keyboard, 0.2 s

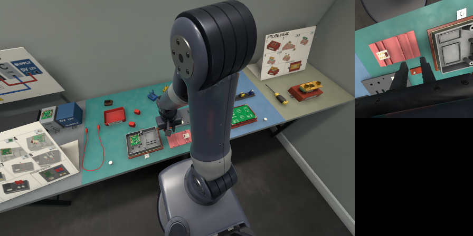R -40 633 334, -1 100 0, -95 -1 -31, 28. Base. Head -17 57. Camera 732, 0 84 55, 100 0 0

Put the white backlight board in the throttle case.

> d45 f11 w4 x6
